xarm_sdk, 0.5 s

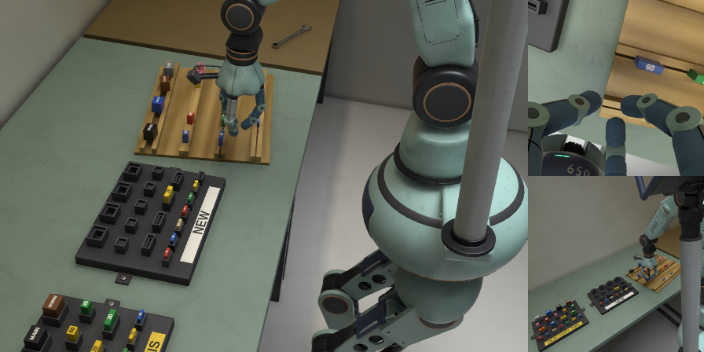R 350 3 97, 0 1 -100, -12 -99 -1, 17, tips 0 -23 147, 12 7 147, -12 6 147. Base. Camera 150 1034 864, 10 -75 -65, -98 -19 7
arm.set_servo_cartesian([350.0, 2.8, 96.9, -179.7, 0.0, -6.8])
arm.set_gripper_position(103)
arm.move_thumb(0.0, -23.0, 146.8)
arm.move_index(11.8, 6.5, 146.8)
arm.move_middle(-11.8, 6.4, 146.6)
base.move(0.0, 0.0, 0.0)

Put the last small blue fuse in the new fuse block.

arm.set_servo_cartesian([331.0, -63.2, 95.0, -179.9, 0.1, -54.7])
arm.move_thumb(0.0, -22.6, 146.8)
arm.move_index(12.5, 7.2, 146.7)
arm.move_middle(-12.4, 7.0, 146.3)
base.move(-0.1, -0.1, 0.0)
